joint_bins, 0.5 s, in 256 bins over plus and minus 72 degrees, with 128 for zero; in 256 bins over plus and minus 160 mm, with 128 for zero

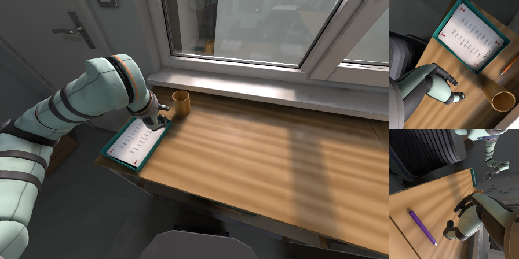R joints -34 63 60 98 158 -111 -77, 291 -555 85, 42 -2 -91, 6 100 0, 14, tips 14 21 90, 14 58 91, 5 37 62. L joints 77 57 -35 129 123 -132 -72, 505 138 153, 80 -28 -54, 51 -18 84, 11, tips 12 -23 105, 13 -55 105, 6 -36 63. Torso joints 120. Base. Head 6 36. Camera 234 8 452, 59 9 -80, 10 -99 -3

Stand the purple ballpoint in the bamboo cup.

130 125 122 120 126 124 122 46 128 128 128 128 128 128 128 128 128 128 128 128 128 128 128 128 35 128 128 128 128 128 128 128 128 128 128 128 128 128 128 128
